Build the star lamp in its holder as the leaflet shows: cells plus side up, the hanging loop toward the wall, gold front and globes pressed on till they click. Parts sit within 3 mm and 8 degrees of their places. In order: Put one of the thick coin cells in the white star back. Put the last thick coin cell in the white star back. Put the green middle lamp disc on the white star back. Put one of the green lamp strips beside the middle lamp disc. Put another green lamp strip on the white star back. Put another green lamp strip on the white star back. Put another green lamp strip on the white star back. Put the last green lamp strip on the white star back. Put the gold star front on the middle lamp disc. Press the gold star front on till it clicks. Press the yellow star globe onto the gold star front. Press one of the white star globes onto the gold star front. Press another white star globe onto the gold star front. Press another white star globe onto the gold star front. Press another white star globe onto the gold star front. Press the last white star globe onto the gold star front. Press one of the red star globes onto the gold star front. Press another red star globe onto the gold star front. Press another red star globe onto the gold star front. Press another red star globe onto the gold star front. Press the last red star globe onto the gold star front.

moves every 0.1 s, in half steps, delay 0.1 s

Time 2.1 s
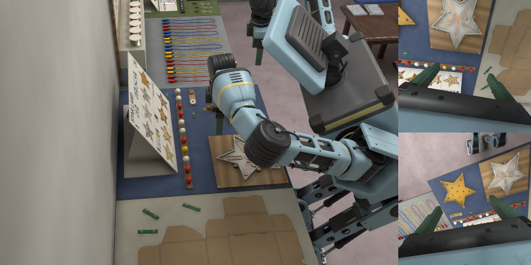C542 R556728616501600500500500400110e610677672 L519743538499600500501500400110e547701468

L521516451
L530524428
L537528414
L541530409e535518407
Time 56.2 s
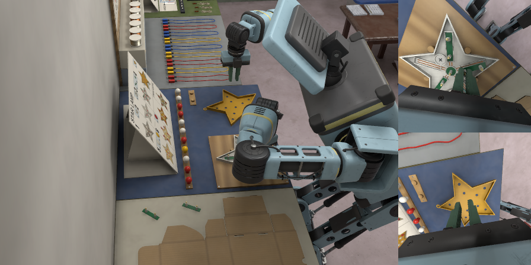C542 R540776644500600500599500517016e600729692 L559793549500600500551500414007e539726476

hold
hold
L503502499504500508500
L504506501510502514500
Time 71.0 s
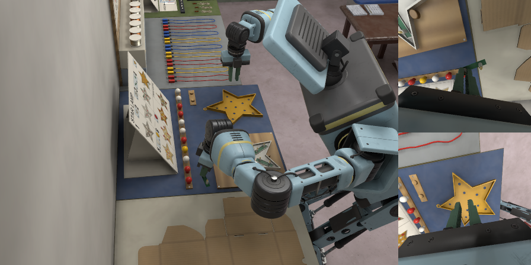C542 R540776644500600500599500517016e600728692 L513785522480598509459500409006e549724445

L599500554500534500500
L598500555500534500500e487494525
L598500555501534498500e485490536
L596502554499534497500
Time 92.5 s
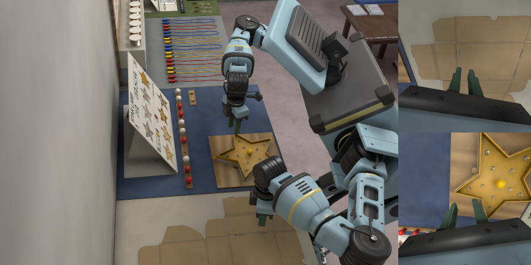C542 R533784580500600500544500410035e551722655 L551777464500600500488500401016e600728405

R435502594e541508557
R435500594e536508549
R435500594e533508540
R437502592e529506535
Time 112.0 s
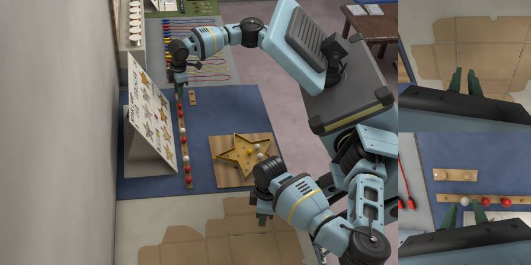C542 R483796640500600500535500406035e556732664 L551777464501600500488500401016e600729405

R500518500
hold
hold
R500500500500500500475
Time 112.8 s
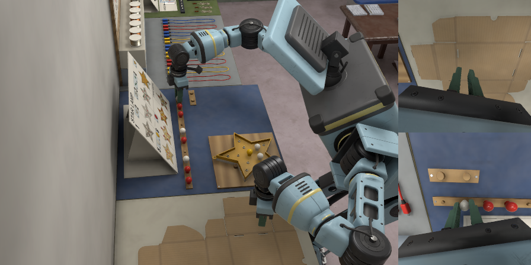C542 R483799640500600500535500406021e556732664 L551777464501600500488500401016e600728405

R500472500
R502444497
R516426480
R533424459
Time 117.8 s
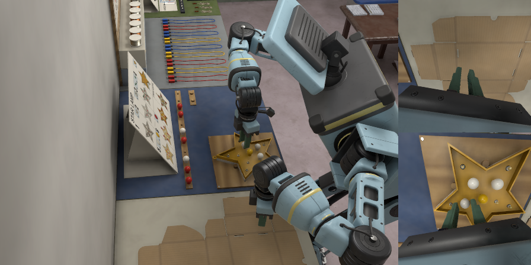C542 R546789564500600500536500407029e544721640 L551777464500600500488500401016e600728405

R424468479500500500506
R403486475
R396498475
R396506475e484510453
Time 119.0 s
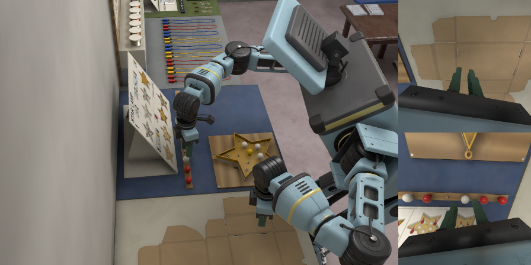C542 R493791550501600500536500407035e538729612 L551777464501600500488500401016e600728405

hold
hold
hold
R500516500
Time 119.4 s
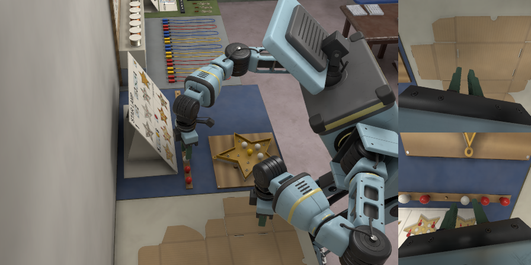C542 R493792550500600500536500407035e538730612 L551777464500600500488500401016e600728405

R499530497500502500500
R499534497
R498528499e501506498
R499518502e500502500
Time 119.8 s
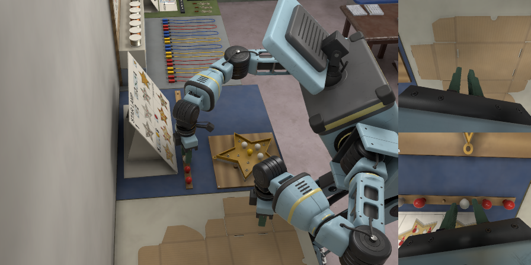C542 R493799550500600500535500406035e538733611 L551777464501600500488500401016e600728405

hold
hold
R500498500500500500475
hold
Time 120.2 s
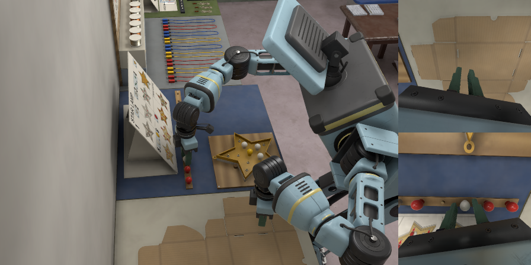C542 R493799550500600500535500406026e538733611 L551777464500600500488500401016e600728405

hold
hold
R500496500
R501472498
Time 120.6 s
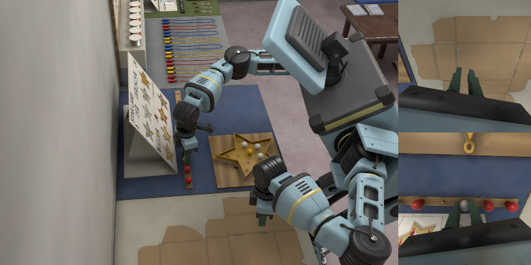C542 R493799550500600500535500406021e538733611 L551777464500600500488500401016e600728405

R508444498
R534430497
R565434494
R593458491e506462538
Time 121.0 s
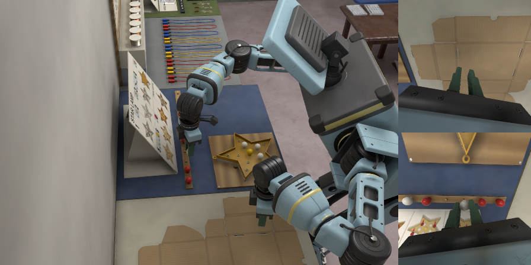C542 R500786549499600500535500406021e538725616 L551777464501600500488500401016e600728405

R610484488e506470533
R616500487
R614502489
R616504487
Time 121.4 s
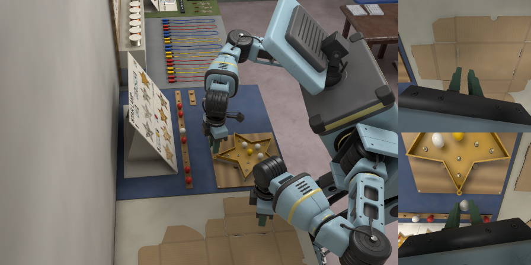C542 R524784547499600500535500406021e539721622 L551777464501600500488500401016e600728405

R613504488e502488497
R608510487501498498500e500492490
R594520490e497502486
R558532494e496508488
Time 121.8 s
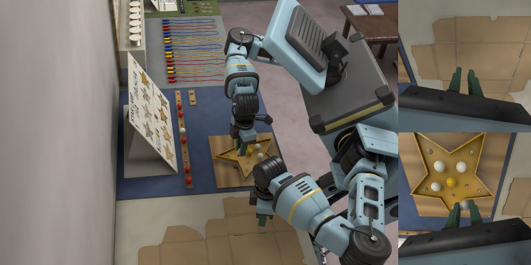C542 R546786545499600501536501407021e539720620 L551777464500600500488500401016e600728405

R523534499e497514493
R506522499
R501508498
hold
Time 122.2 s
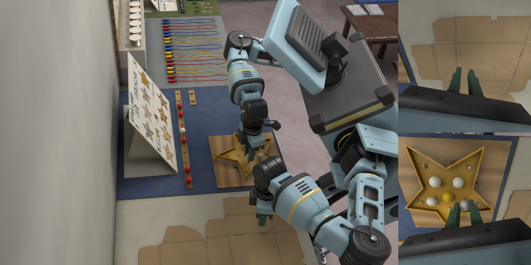C542 R549791544500600501536501407021e539722619 L551777464501600500488500401016e600728405

hold
R500508500
R500516500
R500518500
R500516500
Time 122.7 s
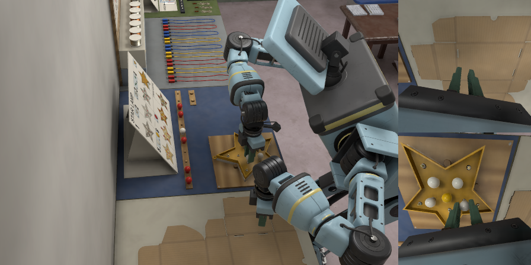C542 R549793544500600501536501407021e539723619 L551777464500600500488500401016e600728405

R500514500
R500514500
R500516500
R499520502
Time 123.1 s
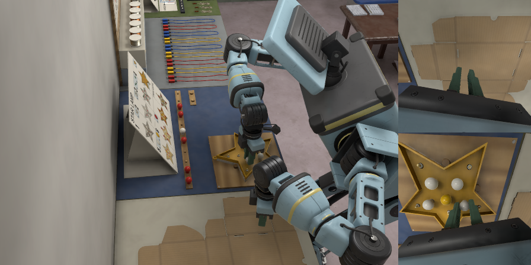C542 R549795544500600501536501407021e539724619 L551777464500600500488500401016e600728405

R500520500
R500518500
R500510500
R500502500
R500500500
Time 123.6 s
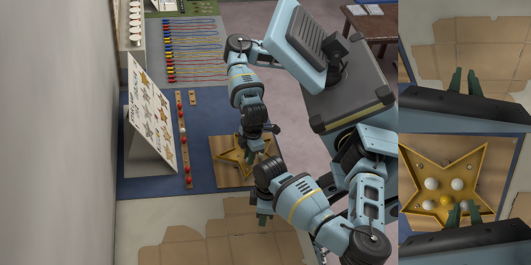C542 R549795544500600501536501407021e539724619 L551777464501600500488500401016e600728405

hold
hold
R500500500500500500510
R500500500500500500508
hold
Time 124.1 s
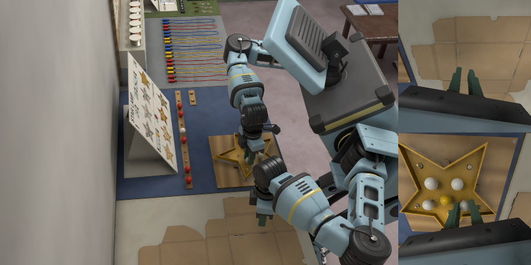C542 R549795544500600501536501407030e539725619 L551777464500600500488500401016e600728405

hold
R500486500
R499462502
R484450513
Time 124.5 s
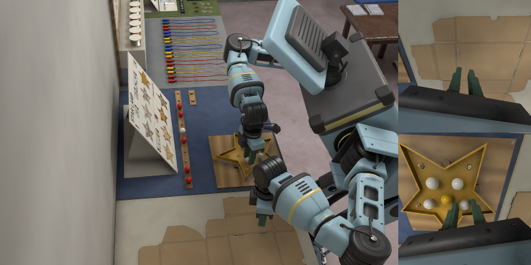C542 R549791545500600501536501407029e539723619 L551777464500600500488500401016e600728405

R455456534e510472541
R433472551498500499506
R420488559
R417500564
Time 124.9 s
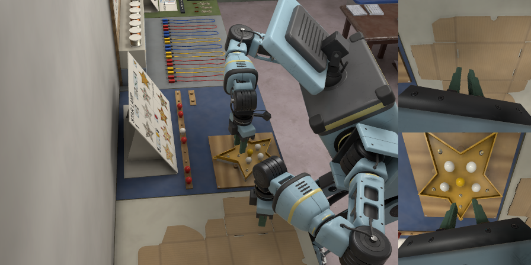C542 R536784554500600500536500407035e541720630 L551777464500600500488500401016e600728405

R415502563
R416502561e512504540
R415500563
R415500563
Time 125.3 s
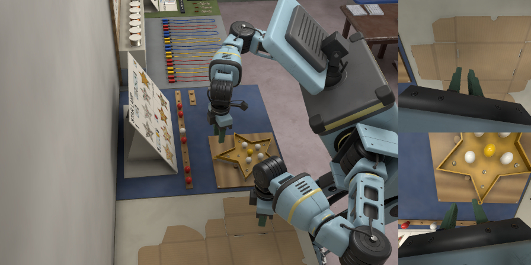C542 R518785567501600500536500407035e543722639 L551777464500600500488500401016e600728405

R415502563
R418502563499500502500
R418500563e503502509
R422506558
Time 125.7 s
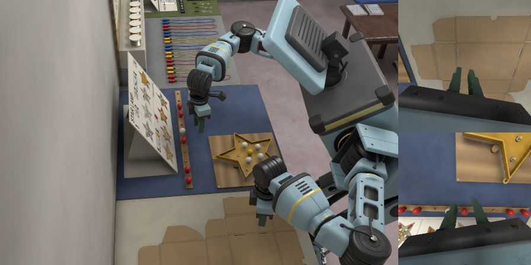C542 R500785581501600499536499407035e545724643 L551777464500600500488500401016e600728405

R430520552
R451532536
R477534516
R496526502
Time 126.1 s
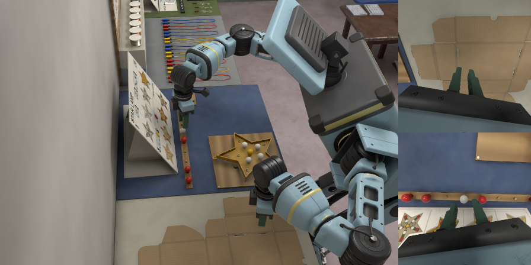C542 R489791588500600499536499407035e544728642 L551777464500600500488500401016e600728405

hold
hold
hold
R498514499
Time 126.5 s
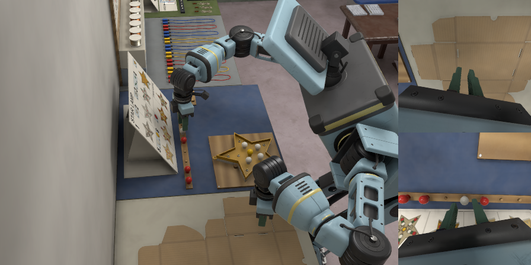C542 R489792588500600499536499407035e544729642 L551777464500600500488500401016e600728405

R496528499502502501500
R497534501
R500528500
R500516500
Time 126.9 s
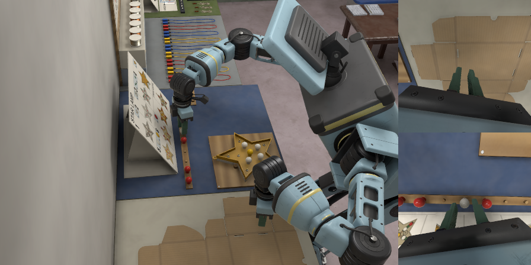C542 R488798588500600500535500406035e543732641 L551777464501600500488500401016e600728405

hold
hold
R500500500500500500475
hold
hold
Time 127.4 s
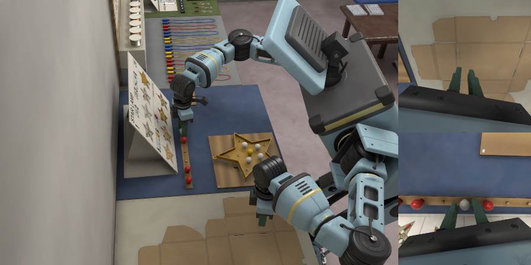C542 R488799588499600500535500406022e543732641 L551777464500600500488500401016e600728405

hold
R500496500
R503472499e500480500
R505444496e502466501
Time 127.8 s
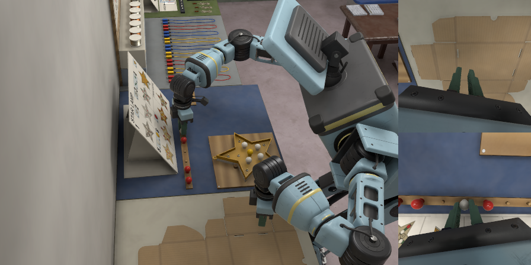C542 R488798588500600500535500406021e543731642 L551777464501600500488500401016e600728405

R519426486e505460506
R543426473e505458506
R565450455
R583478443
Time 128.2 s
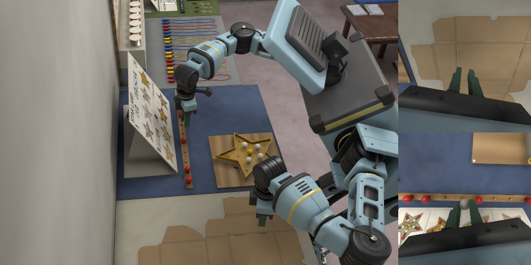C542 R495783584499600500535500406021e545722643 L551777464501600500488500401016e600728405

R592496437
R592500437499498497500
R590502436e495486479
R591502434
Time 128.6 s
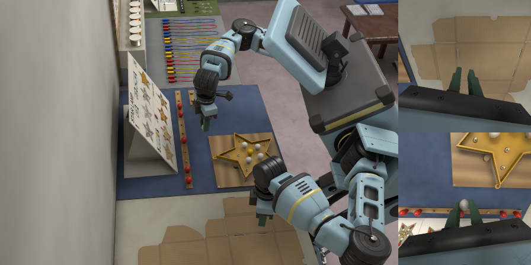C542 R514782571499600500536500407021e544720641 L551777464501600500488500401016e600728405

R590500436
R589504437
R582518445
R568532454
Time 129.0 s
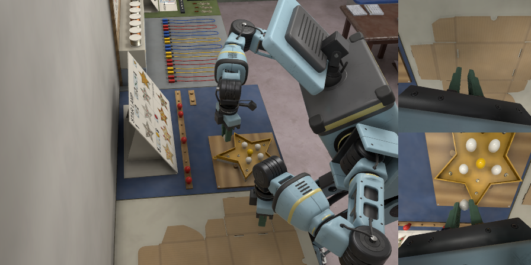C542 R534783558500600500536500407021e542719633 L551777464500600500488500401016e600728405

R538538473
R514534490e495514489
R501522498e498506499
hold
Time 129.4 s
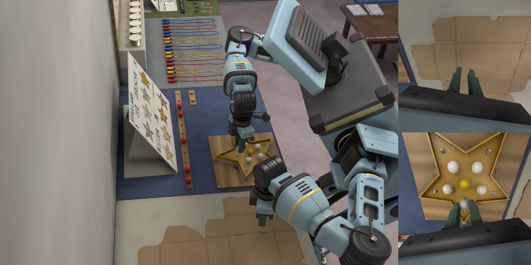C542 R541790553500600500536500407021e540722629 L551777464500600500488500401016e600728405

hold
hold
R499508502
R498514503
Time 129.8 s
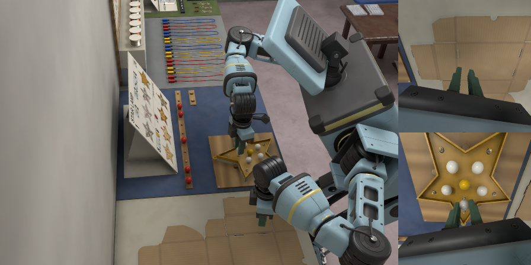C542 R541790553500600500536500407021e540723629 L551777464500600500488500401016e600728405

R499516502
R498514499
R500514500
R500514500
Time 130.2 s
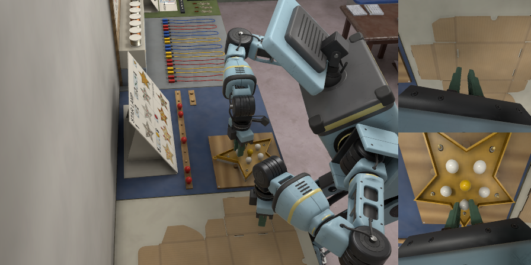C542 R540794553500600500536500407021e540725629 L551777464500600500488500401016e600728405

R500514500
R500520500
hold
hold
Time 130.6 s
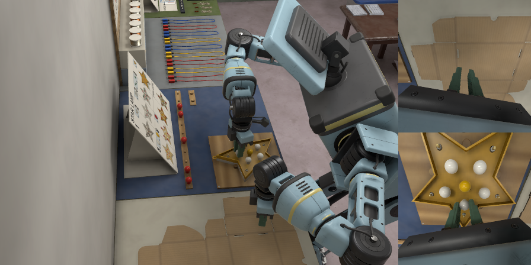C542 R540794553500600500536500407021e540725629 L551777464500600500488500401016e600728405

R500510500
R500502500
R500500500
hold
hold
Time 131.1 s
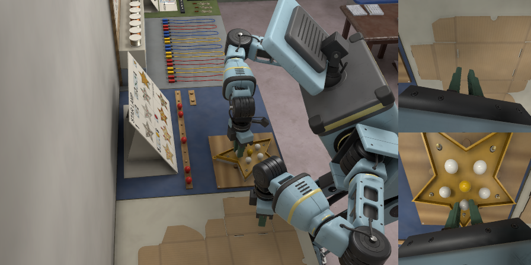C542 R540794553500600500536500407021e540725629 L551777464500600500488500401016e600729405

R500500500500500500510
R500500500500500500508
hold
hold
R500484500
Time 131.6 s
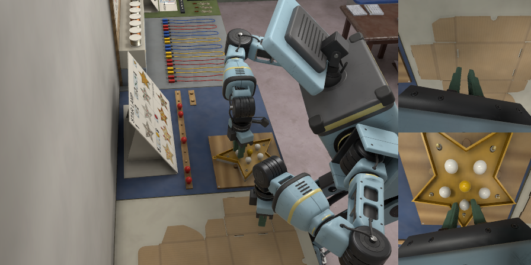C542 R540794553500600500536500407029e540725629 L551777464500600500488500401016e600728405

R499458502
R486446520e510468521
R464458553e519472547
R445476576500500500506
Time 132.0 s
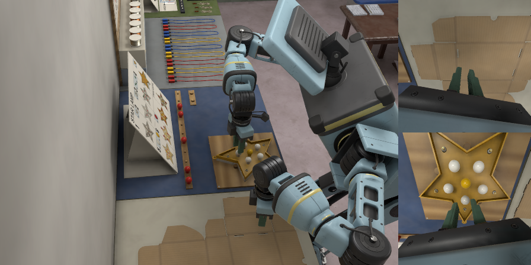C542 R538786556500600500536500407029e542720635 L551777464500600500488500401016e600728405

R436492587
R434498588
R433500590
R434500588
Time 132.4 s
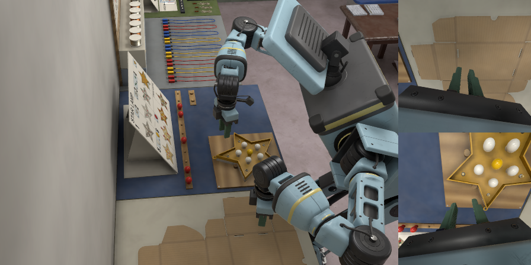C542 R524784575500600500536500407035e548722650 L551777464500600500488500401016e600728405

R433500590e528500544
R433500590
R434500588
R436500590
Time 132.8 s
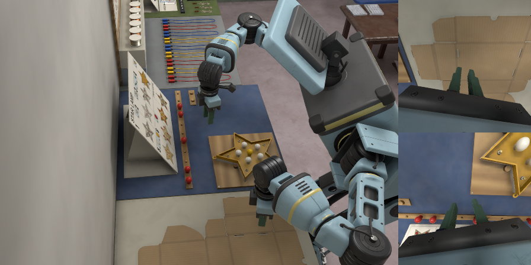C542 R510784594500600500536500407035e553723658 L551777464500600500488500401016e600728405

R433500590
R434500588
R434502588e502502504
R438508583
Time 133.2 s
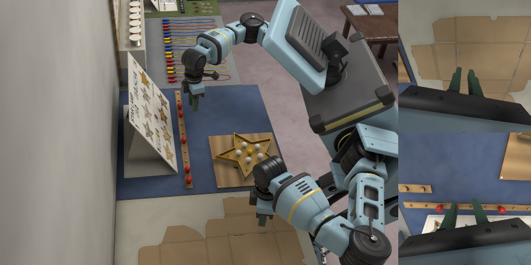C542 R495784613500600500536500407035e555725661 L551777464500600500488500401016e600728405

R443518575
R460530555
R480534525
R494528505
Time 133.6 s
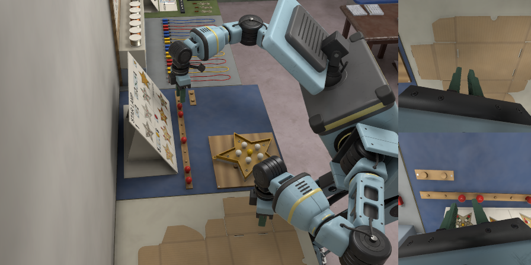C542 R485789627500600500536500407035e554728660 L551777464500600500488500401016e600728405

R498514499
hold
hold
hold
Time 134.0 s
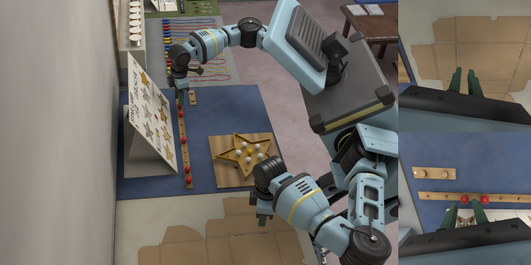C542 R484792627500600500536500407035e553729660 L551777464500600500488500401016e600728405

R500514500
R502528501500502500500
R502532501
R500526500
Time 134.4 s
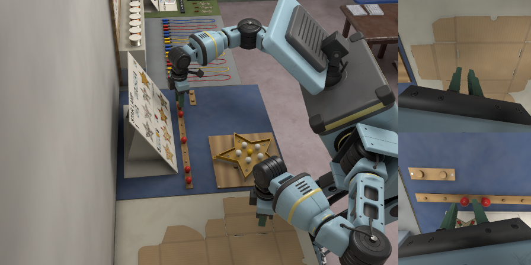C542 R485796627500600500535500406035e553731660 L551777464501600500488500401016e600728405

R500516500
hold
hold
R500500500500500500475
hold
